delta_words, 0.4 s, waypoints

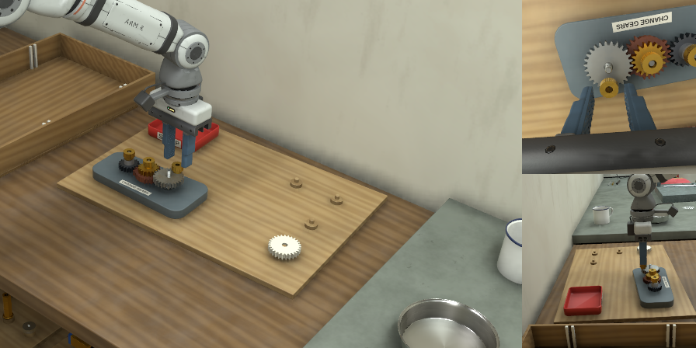R -79 853 1361, 0 100 0, -80 0 60, 32. Base. Camera 948, 5 54 84, 100 -9 0

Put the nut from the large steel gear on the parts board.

R down 17 tipaway 0 B500500500
